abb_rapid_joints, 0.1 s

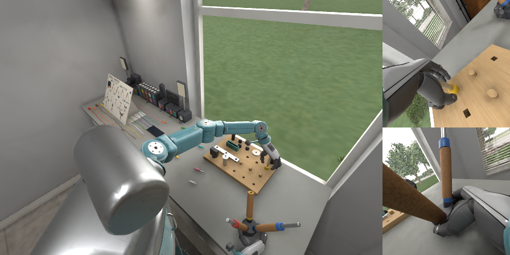R joints 57 15 -96 86 144 26 -11, 458 156 17, -3 93 -37, 100 3 0, 60, tips 15 9 124, 24 85 126, 7 83 125. L joints 72 53 -63 45 107 -62 -61, 595 468 61, 0 0 -100, -77 64 0, 41, tips 15 -19 124, 24 -75 126, 6 -75 125. Torso joints 275. Base. Camera 286 -167 863, -11 75 -65, 99 9 -6
T_ROB_R: MoveAbsJ [56.6,14.5,-95.7,86.5,143.9,26.3,-10.6], vmax, fine, tool0;
T_ROB_R: g_MoveTo 60.1;
T_ROB_R: Set_thumb [14.7,9.0,124.3];
T_ROB_R: Set_index [23.7,84.8,125.7];
T_ROB_R: Set_middle [6.7,83.4,125.1];
T_ROB_L: MoveAbsJ [72.3,53.5,-62.6,45.3,107.3,-62.1,-60.8], vmax, fine, tool0;
T_ROB_L: g_MoveTo 40.9;
T_ROB_L: Set_thumb [14.6,-19.0,124.2];
T_ROB_L: Set_index [23.9,-75.2,125.5];
T_ROB_L: Set_middle [6.5,-74.7,125.0];
Set_torso [275.1];
Set_base [0.0,0.0,0.0];

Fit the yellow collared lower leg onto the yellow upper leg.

T_ROB_R: MoveAbsJ [56.6,14.5,-95.7,86.5,143.8,26.3,-10.6], vmax, fine, tool0;
T_ROB_R: g_MoveTo 45.0;
T_ROB_R: Set_thumb [15.7,29.0,122.3];
T_ROB_R: Set_index [22.9,76.2,125.5];
T_ROB_R: Set_middle [6.7,73.5,124.2];
T_ROB_L: MoveAbsJ [70.8,52.1,-61.9,43.1,107.6,-61.0,-62.9], vmax, fine, tool0;
T_ROB_L: g_MoveTo 34.0;
T_ROB_L: Set_thumb [14.6,-24.0,124.2];
T_ROB_L: Set_index [23.9,-71.2,125.5];
T_ROB_L: Set_middle [6.5,-71.2,125.0];
